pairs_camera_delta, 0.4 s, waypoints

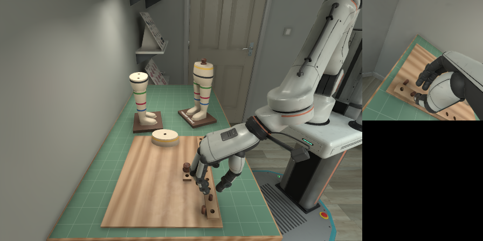R 91 185 520, -8 87 49, -100 -8 -1, 17, tips 21 48 176, 33 87 177, 9 87 177, -14 57 93, -30 55 84. Base. Camera 492, 1 -87 -50

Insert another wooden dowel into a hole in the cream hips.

position x=+0 y=+30 z=+14 rotation rx=-0.1 ry=+0.0 rz=+0.1 grip=-1 thumb thumb_x=+0 thumb_y=-1 thumb_z=+0 index index_x=+0 index_y=-1 index_z=+0 middle middle_x=+0 middle_y=-1 middle_z=+1 ring ring_x=+0 ring_y=+0 ring_z=+1 little little_x=+0 little_y=+0 little_z=+1 | base forward=+0 left=+0 turn_left=+0.0
